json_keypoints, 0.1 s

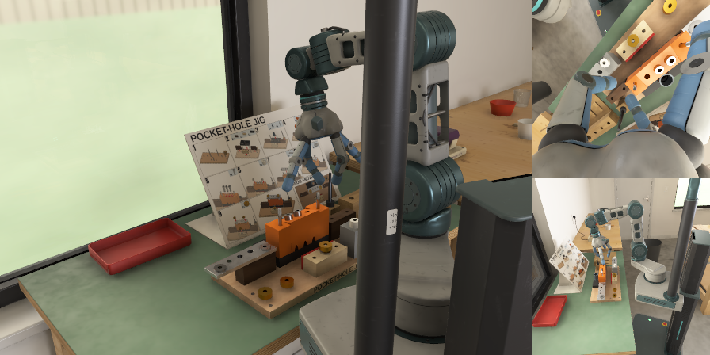R 432 8 173, -24 -9 -97, 89 38 -26, 28, tips 0 -23 158, 122 0 140, 0 24 157, -122 0 140. Base. Camera -545 454 609, 89 -27 -37, -31 -95 -4
{"arm": {"points": [461.2, 19.6, 289.2, 411.1, -0.7, 179.4, 453.9, 17.6, 167.1], "thumb": [0.0, -23.5, 157.7], "index": [121.8, 0.0, 139.6], "middle": [0.0, 23.7, 157.4], "ring": [-121.8, 0.0, 140.2]}, "base": [0.0, 0.0, 0.000]}

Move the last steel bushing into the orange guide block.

{"arm": {"points": [457.4, -28.7, 273.6, 406.6, -49.9, 164.1, 450.3, -31.3, 151.3], "thumb": [0.0, -24.2, 156.8], "index": [123.0, 0.0, 138.4], "middle": [0.0, 24.4, 157.5], "ring": [-123.8, 0.0, 138.1]}}
